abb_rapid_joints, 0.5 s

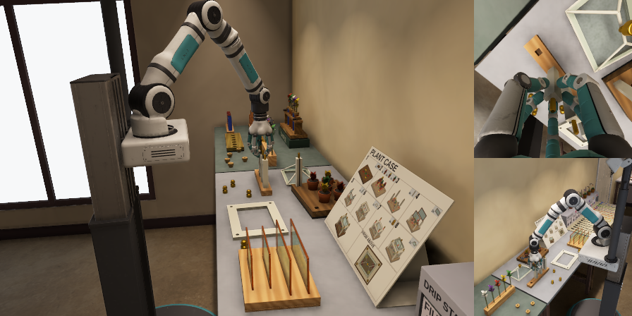R joints -35 37 107 1 35 130, 480 293 955, 0 0 -100, -11 -99 0, 31, tips 0 -23 146, 23 -7 146, 14 19 146, -14 19 147, -21 -7 147. Torso joints 790. Base. Camera 158 -1187 1430, 14 94 -31, 99 -16 -5
MoveAbsJ [-34.7,37.2,107.5,0.6,35.3,130.3], vmax, fine, tool0;
g_MoveTo 30.5;
Set_thumb [0.0,-23.3,146.1];
Set_index [22.6,-7.4,146.3];
Set_middle [13.6,18.6,146.5];
Set_ring [-13.7,19.0,146.8];
Set_little [-21.5,-6.8,146.8];
Set_torso [790.4];
Set_base [0.0,0.0,0.0];

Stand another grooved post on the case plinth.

g_MoveTo 16.7;
Set_thumb [0.0,-19.2,146.9];
Set_index [16.6,-4.9,146.9];
Set_middle [9.9,13.8,146.3];
Set_ring [-9.3,12.5,146.9];
Set_little [-14.3,-4.4,146.7];
